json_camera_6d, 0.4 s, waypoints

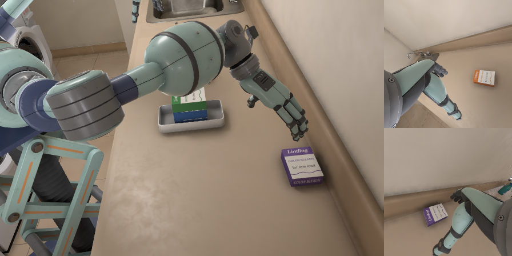R 194 -24 735, 23 64 74, 69 43 -58, 96, tips 15 -24 116, 21 118 117, 4 118 118, -13 118 115. L -147 -383 1057, 10 74 66, -67 54 -51, 96, tips 15 12 123, 21 -106 124, 4 -106 125, -13 -107 122. Camera 650, -10 -74 -66
{"right": {"position": [0.194, -0.024, 0.735], "rotation": [0.688, -0.641, 0.339, 0.688, 0.430, -0.585], "gripper": 0.096, "thumb": [0.015, -0.024, 0.116], "index": [0.021, 0.118, 0.117], "middle": [0.004, 0.118, 0.118], "ring": [-0.013, 0.118, 0.115]}, "left": {"position": [-0.147, -0.383, 1.057], "rotation": [0.738, 0.394, -0.549, -0.668, 0.544, -0.508], "gripper": 0.096, "thumb": [0.015, 0.012, 0.123], "index": [0.021, -0.106, 0.124], "middle": [0.004, -0.106, 0.125], "ring": [-0.013, -0.107, 0.122]}}

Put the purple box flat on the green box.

{"right": {"position": [0.253, 0.022, 0.754], "rotation": [0.898, -0.439, 0.007, 0.303, 0.608, -0.734], "gripper": 0.096, "thumb": [0.015, -0.024, 0.116], "index": [0.021, 0.117, 0.116], "middle": [0.004, 0.118, 0.118], "ring": [-0.013, 0.118, 0.115]}, "left": {"position": [-0.146, -0.383, 1.056], "rotation": [0.738, 0.394, -0.549, -0.668, 0.544, -0.508], "gripper": 0.096, "thumb": [0.015, 0.012, 0.123], "index": [0.021, -0.106, 0.124], "middle": [0.004, -0.106, 0.125], "ring": [-0.013, -0.107, 0.122]}}
